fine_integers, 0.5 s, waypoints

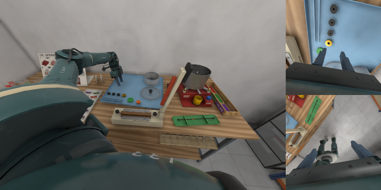R 370 -193 1387, 0 0 -100, 0 -100 0, 110. L 469 598 969, 6 -13 -99, 89 45 0, 44. Base. Head 39 43. Camera 94 53 1421, 57 47 -68, 63 -77 0
36957,-19251,138678,-31414,-16,5,11000,46919,59803,96906,15853,25686,-1113,4446,0,0,0,6869,7473

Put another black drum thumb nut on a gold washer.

36953,-19260,138679,-31416,-14,1,11000,41030,64940,92713,18184,25670,-92,4446,31,-4,-1,6882,7471
